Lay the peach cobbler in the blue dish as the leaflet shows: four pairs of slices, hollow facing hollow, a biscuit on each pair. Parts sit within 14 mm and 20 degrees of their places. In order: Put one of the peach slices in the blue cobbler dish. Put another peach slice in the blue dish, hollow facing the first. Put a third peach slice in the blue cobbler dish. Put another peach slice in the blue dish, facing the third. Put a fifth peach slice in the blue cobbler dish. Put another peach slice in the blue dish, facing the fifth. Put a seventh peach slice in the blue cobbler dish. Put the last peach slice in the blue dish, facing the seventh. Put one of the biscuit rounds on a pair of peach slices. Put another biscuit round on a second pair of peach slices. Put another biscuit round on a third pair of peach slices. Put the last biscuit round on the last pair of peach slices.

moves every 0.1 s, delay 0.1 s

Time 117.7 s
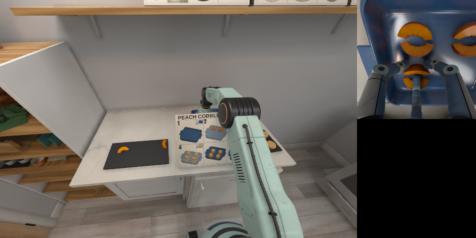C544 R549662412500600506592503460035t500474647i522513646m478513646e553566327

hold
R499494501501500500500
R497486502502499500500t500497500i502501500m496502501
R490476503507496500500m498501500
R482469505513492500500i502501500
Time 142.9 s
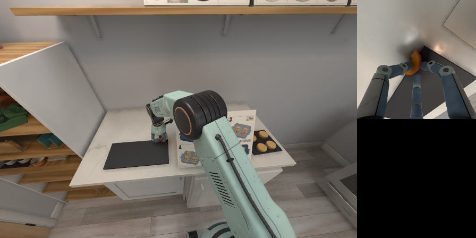C544 R475660369499600500510500401018t500482646i515509646m487508646e517550308

Rt500499500m500499500
R500501500499500500500t500497500i503501500m496502500
R500502503491499499500t500493501i507503501m492504501
R501503505482497497500t500493501i507504501m491505501
R500504505479497497500i505503501
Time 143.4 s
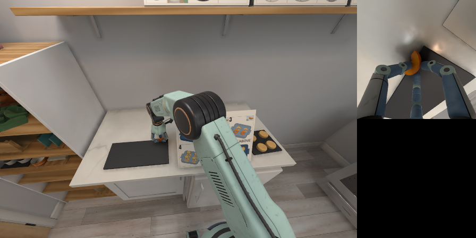C543 R475660370500600494511495401025t500478646i518510646m483510646e516553310

R500504504480497497500t500505500i496498500m504498500
R500503501487498499500t500505500i496497500m504497500
Rt500505500i495497500m504497500
Rt500501500i499499500m501499500
Rt500503499i497498499m504498499
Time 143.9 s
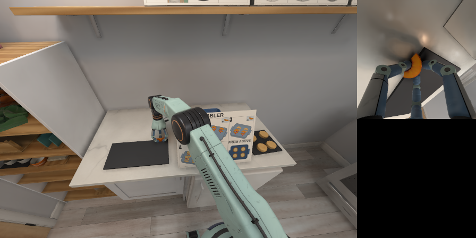C544 R475661370505595468514468406027t500478647i518511647m482511647e514573319

R500498500i496498498
R500495500t500504499
R500492499
R500489498
R501488495
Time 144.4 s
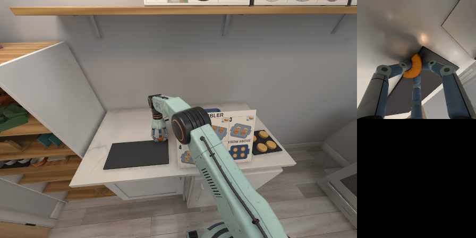C544 R475659370504595468514468406024t500479647i517511646m483511647e514571319

R501489493
R500490493
R500493494
hold
hold
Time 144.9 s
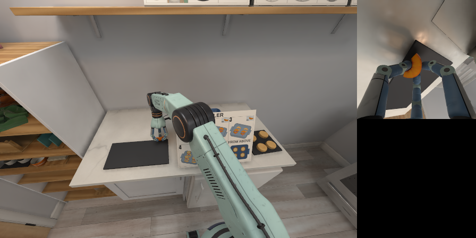C544 R476654367504595468514468406024t500479647i517511646m483511647e515565316

hold
R500497502501501500500
R500494504503503501500
R502490510508508503500
R504486518514513504500
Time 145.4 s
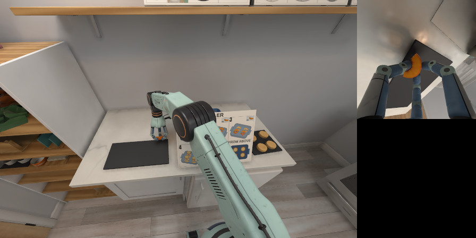C544 R476653367503595470512470405024t500479647i517511646m483511647e516563316

R507482524518519506500
R510480528520522508500
R513479529520524509500
R516478528520525510500
R519478527519526511500
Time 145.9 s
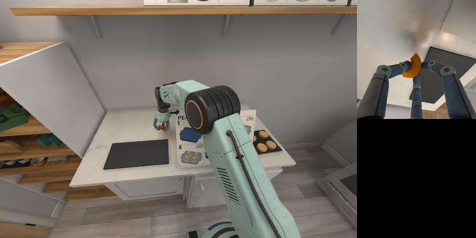C544 R479643382486599504479501402024t500479647i517511646m483511647e525546308

R522478528518527512500
R524480528515527513500
R527481529514528515500
R529485528512528516500
R533488528510528516500
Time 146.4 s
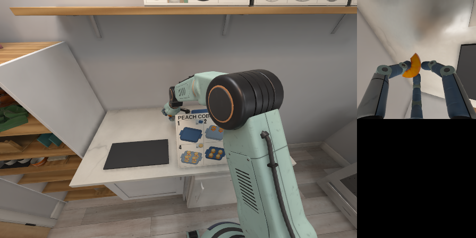C544 R491632398476587543431517429024t500479647i517511646m483511647e535534301

R536492527508528517500
R537495525506528517500
R540498522503528518500
R542500518500527518500
R545503514497528518500
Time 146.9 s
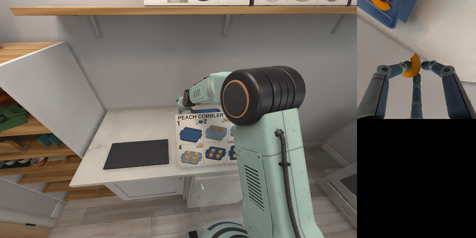C544 R511627413480573566403495477024t500479647i517511646m483511647e542533301

R546504511495527517500
R546506508493527517500
R545508505491527516500
R544511503489527515500
R543513502487527515500
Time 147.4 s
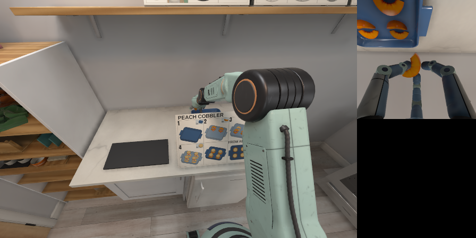C544 R536630419491576565411464530024t500479647i517511646m483511647e550535305

R541514501484527513500
R540516501482528512500
R537517500482527511500
R535518499482526509500
R533519497481525507500
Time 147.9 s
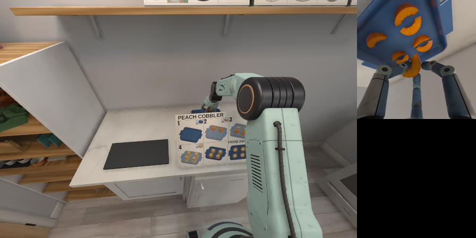C544 R558639419499591541450464579024t500479647i517511646m483511647e557544314

R531520494480524507500
R525519493483520505500
R520518492486516503500
R511514494492509501500
R504510497496504500500
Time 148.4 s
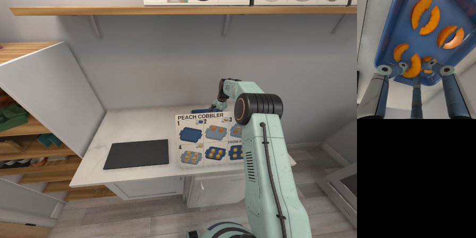C544 R574649415500600510490490599024t500479647i517511646m483511647e564562325

R501506499
hold
R500501500500500500500
hold
hold
hold
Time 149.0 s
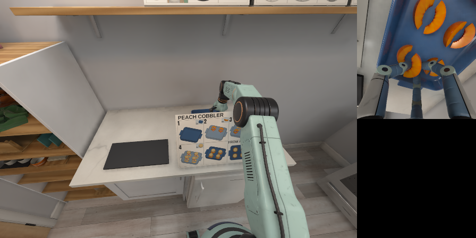C544 R575652414500600506494494600024t500479647i517511646m483511647e565565327

R500502500
R501505500
R501510499
R501514499
R501516500
R500515500
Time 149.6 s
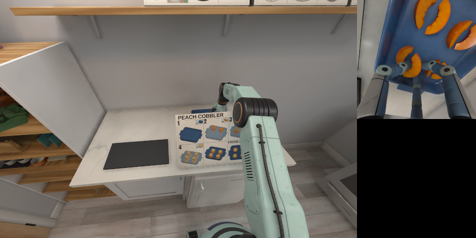C544 R575656414500600506494494600024t500479647i517511646m483511647e565567327

R500512500
R500508500
Rt500501499i499498500m501499499
Rt500498499i503500500m497501499
Rt500496500i505502500m495502500
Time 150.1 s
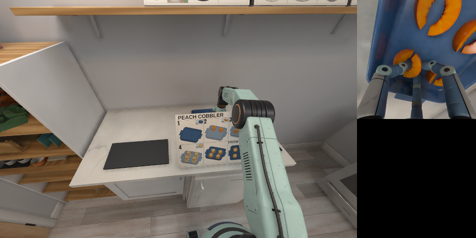C544 R575662414500600506494494600024t500479647i517511646m483511647e566569328

Rt500496500i505502500m495502500
hold
Rt500497500
hold
hold
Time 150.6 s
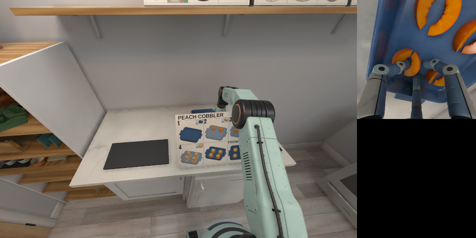C544 R575662414500600506494494600034t500475647i522513647m478513646e566569328

hold
R500494501
R502486501502501500500t500493500i506503500m494503500
R506476503506504499500t500482500i516509500m484509500
R512468505511507499500t500483500i516509500m484509500
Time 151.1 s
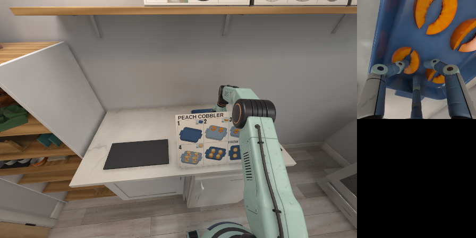C544 R575659414500600507494493600038t500472647i523513647m477514646e566567327

R519466506517510499500
R525466505522513499500
R530466502524516499500
R533467498523517500500
R537468495521519502500
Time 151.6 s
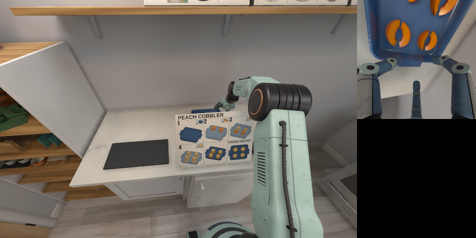C544 R587641418507592539515460591074t500455647i539522647m461522646e568546315

R542468494520521504500
R547472493517523506500
R550478492513524508500
R551486489510524510500
R551493485507524511500
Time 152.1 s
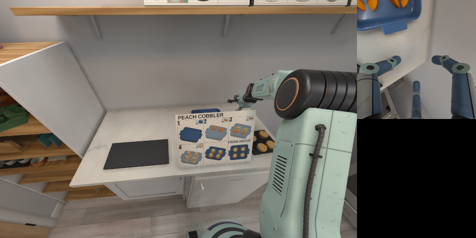C544 R611625415521576562551438559074t500455647i539522647m461523646e574535303

R549503478506525512500
R545512471505526513500
R539519466505525513500
R534525464504524513500
R529532463504522512500
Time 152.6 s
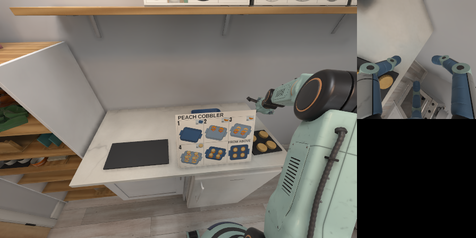C544 R637628402532575558584450519074t500455647i539522647m461523646e582534300

R525536464505521511500
R520536468504518509500
R515533475503514507500
R509524485502508504500
R505515492501504501500
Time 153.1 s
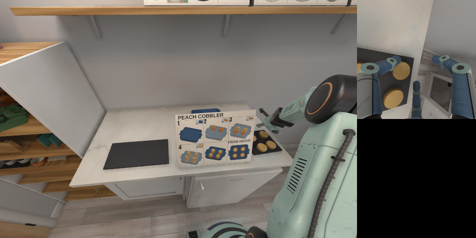C544 R649646384537578551593467483074t500455647i539522647m461523646e589537300

R502507497
R501503499
R500501499500500500500
hold
R500500500
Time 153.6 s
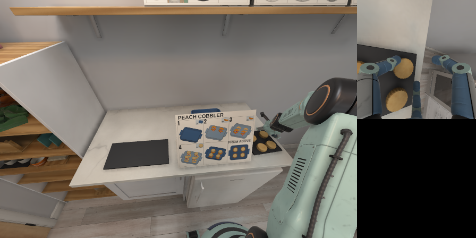C544 R650650382538578551593468479074t500455647i539522647m461523646e590539300

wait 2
R500502501
R500504501
R500505501
R500505502
R500505502
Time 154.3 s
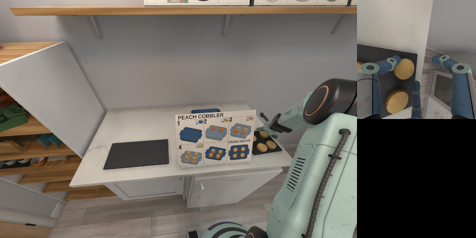C544 R650651382538578551593468479074t500455647i539522647m461523646e591540301

R500505502
R500505502
R500505502
R500505501
R499505500
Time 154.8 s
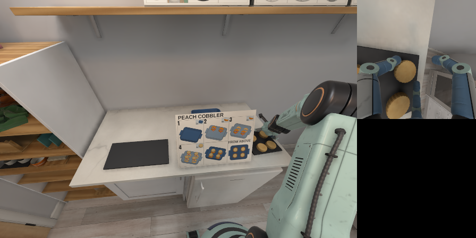C544 R650654383538577551593468480074t500455647i539522647m461523646e591542303

R499506500
R500505500
R501505500
R500504500
R500504500500499501500
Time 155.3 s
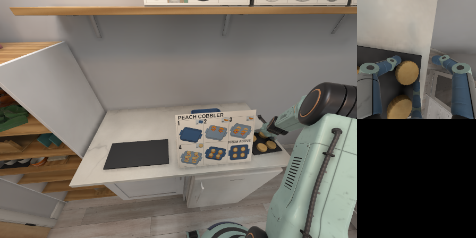C544 R650657383538578551593468480074t500455647i539522647m461523646e592543304

R500504500
R500500500500500500500
hold
hold
Rt500499500
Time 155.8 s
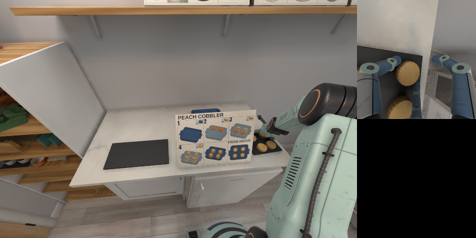C544 R650658384537578551593469480073t500455646i539522647m461523646e592544304

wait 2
R501500499t500503500i497498500m503498500
Rt500501500i498499500m501499500
R501499499t500501500m501499500
Rt500501500i498499500m501499500
Rt500505500i496498500m504498500
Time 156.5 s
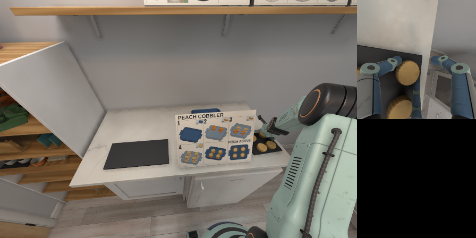C544 R650657383537578551593469480070t500457646i537521647m463522646e592543304

Rt500510500i495498500m505497500
Rt500505500i495498500
Rt500505500i495497500m504498500
Ri496497500m504498500
Rt500501500i499499500m501499500
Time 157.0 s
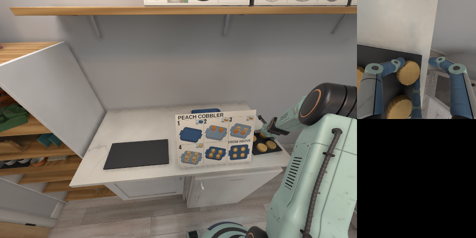C544 R650657383537578551593468480057t500464647i532519647m467519646e592543304

Rt500501500i499499500m502499500
Rt500502500i499499500
hold
Ri499499500
Ri498499500m502499500
Rt500501500
hold
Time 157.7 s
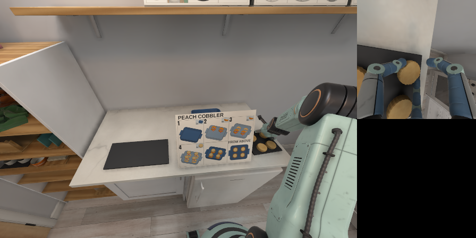C544 R650657383537578551593468480051t500467647i528516647m470518647e592543304

R500497500t500502500m501499500
R500494500
R500489500
R500486500i499500500m502498500
R500487499t500501500
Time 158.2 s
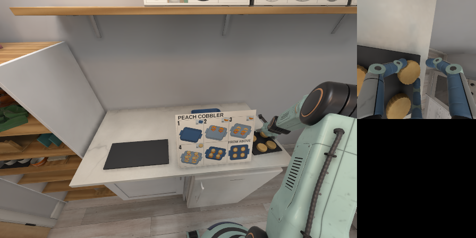C544 R650654383538578551593468480049t500468647i527515647m471518647e592542303

R500488500
R500492500t500502500
R500497500
R500499500i499499500
hold
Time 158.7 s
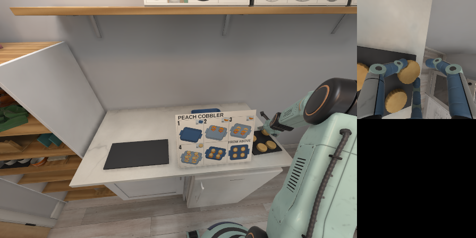C544 R650650383538578551593468480046t500470647i526515647m472517647e590539301

Rm502499500
Rt500502500
R500499501i499500500
R499495503499499500500
R497489506t500502499m502498499
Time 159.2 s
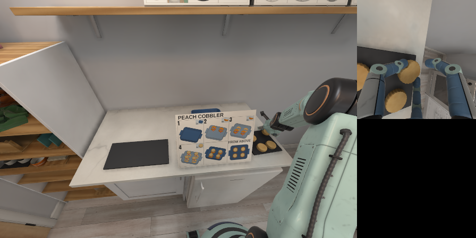C544 R650649383538578551593468480044t500471647i525515647m473516647e590539301

R492481513499498501500i499499500
R486473522498496502500
R478467530497494502500
R471465534498493501500
R464467536500491500500
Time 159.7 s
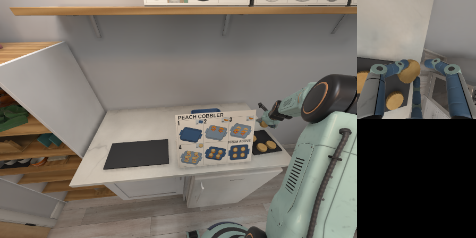C544 R644638393533580550594470487041t500472646i524514647m474515646e586537300

R459472536502490499500
R455479534504490498500
R452485532506490498500
R447491530506489499500
R445497526506489499500
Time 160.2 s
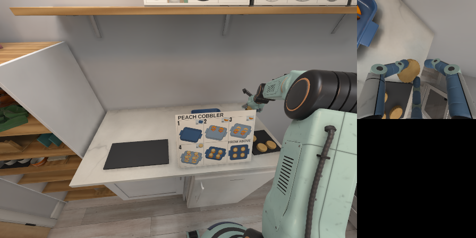C544 R621624412525577559595467502041t500472646i524514647m474515646e576535302

R443503522505490499500
R442508519504490499500
R441512516502489500500
R442515513500489500500
R443518511498490501500
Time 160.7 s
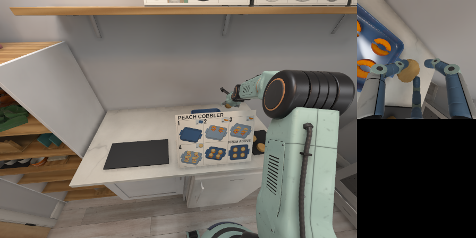C544 R592625423515572568592465516041t500472646i524514647m474515646e566537306

R443521511495490501500
R444524510492490501500
R446525509490491501500
R455524507489493501500
R466523504490494500500
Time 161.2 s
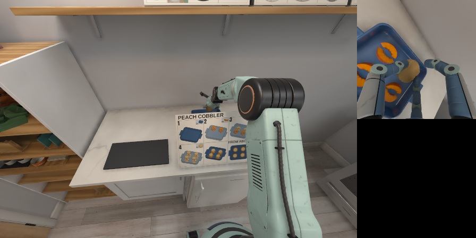C544 R561637429502578562588469536041t500472646i524514647m474515646e557545314

R480519501494496500500
R491513500497498501500
R498506500
R499503500
hold
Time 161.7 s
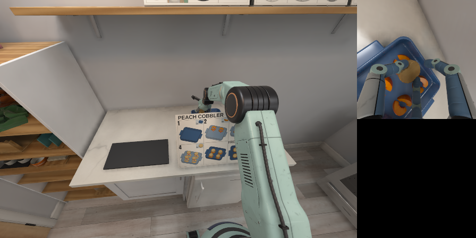C544 R548647430497585552585474546041t500472646i524514647m474515646e553552320

hold
hold
R500502500
R500505499
R500509500
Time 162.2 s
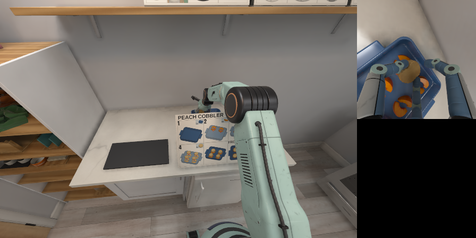C544 R548648430497585552585474547041t500472646i524514647m474515646e553552320

R500512501
R500514500
R500513500
R500509500
R500506500
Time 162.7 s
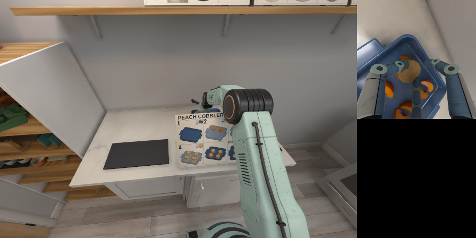C544 R548654430497585552585474547041t500472646i524514647m474515646e553555322

R500503500t500496500i503502500m497501500
Rt500488500i510506500m491505500
R500500500t500484500i514508500m488507500
Ri512507500m490506500
hold
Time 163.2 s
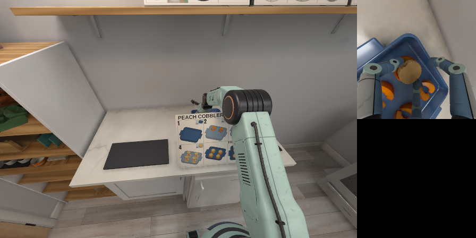C544 R548655430497585552585474547065t500459646i534520647m465520646e553556322

hold
hold
hold
hold
R501494499
R503486499
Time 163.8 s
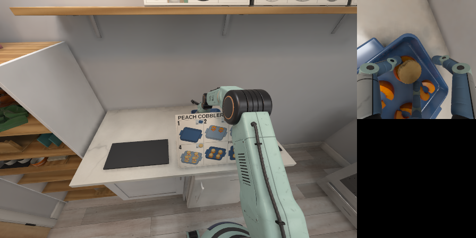C544 R548655430497585552585474547073t500455646i539522647m461523646e553556322

R511475499503502500500
R522466499507504500500
R537463496510506500500
R549465494511508500500
R556469493510510499500
